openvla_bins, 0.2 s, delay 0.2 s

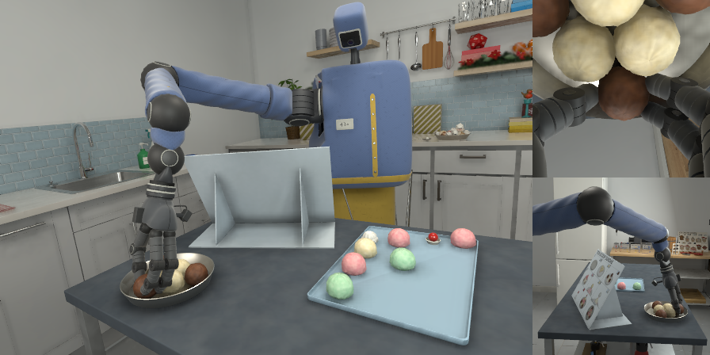R -256 218 680, -15 99 -4, 71 8 -70, 41, tips 0 -32 176, 15 31 178, -15 31 178. Camera 371, -9 -97 -20

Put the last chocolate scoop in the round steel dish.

127 129 129 128 128 128 74 128 124 128 128 131 128 128 130 128
